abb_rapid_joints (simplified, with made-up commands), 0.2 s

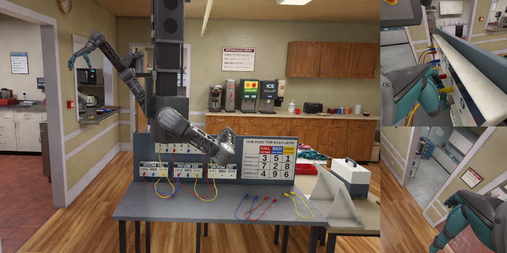R joints 152 44 -101 81 -74 99 -143, 471 -252 809, 0 0 -100, 100 0 0, 96, tips 15 -12 123, 21 106 124, 4 106 125, -13 107 122. L joints -53 24 -114 95 -99 -79 109, -343 -79 258, -17 -46 -87, -94 34 0, 2, tips 16 -35 106, 18 -59 108, 7 -45 63, -10 -43 55. Torso joints 482. Base. Camera 467 1631 812, -35 -92 -19, -93 35 3
T_ROB_R: MoveAbsJ [151.6,43.7,-101.3,80.8,-73.5,98.6,-143.4], v10, fine, tool0;
T_ROB_R: g_MoveTo 96.0;
T_ROB_R: Set_thumb [14.9,-12.0,123.1];
T_ROB_R: Set_index [21.1,105.7,124.2];
T_ROB_R: Set_middle [3.9,106.3,125.3];
T_ROB_R: Set_ring [-12.5,106.7,121.6];
T_ROB_L: MoveAbsJ [-53.4,23.5,-114.2,94.9,-99.0,-79.3,109.4], v10, fine, tool0;
T_ROB_L: g_MoveTo 1.8;
T_ROB_L: Set_thumb [16.5,-34.9,105.8];
T_ROB_L: Set_index [18.1,-58.7,108.4];
T_ROB_L: Set_middle [6.5,-44.8,62.9];
T_ROB_L: Set_ring [-10.0,-43.4,55.4];
Set_torso [482.3];
Set_base [0.0,0.0,0.0];

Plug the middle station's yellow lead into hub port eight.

T_ROB_R: MoveAbsJ [151.7,43.8,-101.4,80.9,-73.5,98.8,-143.6], v10, fine, tool0;
T_ROB_L: MoveAbsJ [-54.1,21.5,-113.9,92.7,-98.7,-78.8,109.5], v50, fine, tool0;
T_ROB_L: g_MoveTo 0.0;
T_ROB_L: Set_thumb [20.7,-55.2,92.9];
T_ROB_L: Set_index [23.4,-37.4,92.4];
T_ROB_L: Set_middle [6.6,-44.8,62.9];
T_ROB_L: Set_ring [-9.9,-43.5,55.3];
